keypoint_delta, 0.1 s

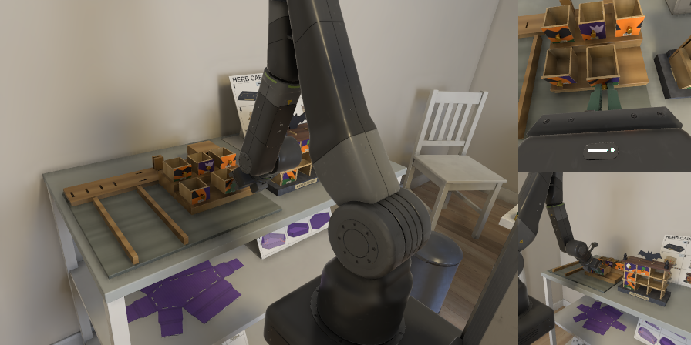R -27 477 848, -43 71 56, 79 0 61, 10. Base. Camera 547, 3 45 89, 100 -7 0

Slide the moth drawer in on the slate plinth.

R544500489508499507492499495 B500500500
